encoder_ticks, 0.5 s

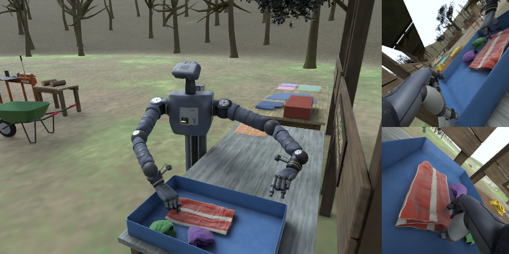R joints 70 7 -76 43 95 -41 -38, 700 41 834, 9 15 -99, 51 85 17, 28, tips 15 17 124, 15 77 125, 6 43 74, -10 41 66, -22 39 58. L joints 62 65 -63 51 145 -50 -88, 654 511 942, 47 -19 -86, -66 58 -49, 62, tips 15 6 124, 15 -99 125, 6 -43 74, -10 -40 66, -22 -39 59. Torso joints 666. Base. Camera 1658 340 1616, -92 -20 -34, -20 98 -2
2842,2123,1178,2533,3129,1577,1620,28,15,17,124,15,77,125,6,43,74,-10,41,66,-22,39,58,2751,2788,1328,2632,3702,1483,1049,62,15,6,124,15,-99,125,6,-43,74,-10,-40,66,-22,-39,59,666,0,0,2048

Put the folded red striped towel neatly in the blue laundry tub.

2843,2139,1169,2557,3116,1573,1641,26,15,18,124,15,75,126,6,44,74,-10,41,66,-21,39,58,2751,2788,1328,2632,3702,1483,1049,62,15,6,124,15,-99,125,6,-44,74,-10,-40,66,-21,-39,59,666,0,0,2048
